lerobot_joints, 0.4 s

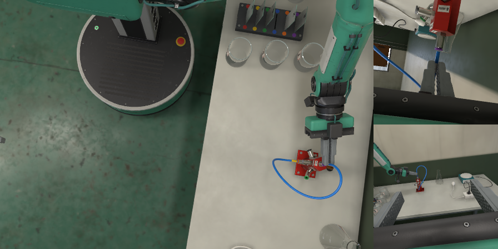R joints 60 29 -26 107 -73 61 -28, 565 -44 455, 8 99 -7, 99 -7 9, 110. L joints -5 131 -62 116 117 46 8, 420 703 183, 89 24 -38, -26 97 -1, 4. Torso joints 645. Camera 490 330 1169, -10 -1 -99, -17 99 0
{"right_j1.pos": 59.5, "right_j2.pos": 28.5, "right_j3.pos": -25.8, "right_j4.pos": 107.3, "right_j5.pos": -73.3, "right_j6.pos": 61.3, "right_j7.pos": -28.2, "right_grip.pos": 100, "left_j1.pos": -5.0, "left_j2.pos": 130.6, "left_j3.pos": -62.3, "left_j4.pos": 116.0, "left_j5.pos": 116.9, "left_j6.pos": 45.9, "left_j7.pos": 7.8, "left_grip.pos": 4, "t1.pos": 645.1}

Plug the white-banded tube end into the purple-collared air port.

{"right_j1.pos": 59.5, "right_j2.pos": 28.5, "right_j3.pos": -25.8, "right_j4.pos": 107.3, "right_j5.pos": -73.3, "right_j6.pos": 61.3, "right_j7.pos": -28.1, "right_grip.pos": 100, "left_j1.pos": -5.2, "left_j2.pos": 130.4, "left_j3.pos": -62.2, "left_j4.pos": 116.1, "left_j5.pos": 117.8, "left_j6.pos": 46.0, "left_j7.pos": 7.2, "left_grip.pos": 0, "t1.pos": 645.1}
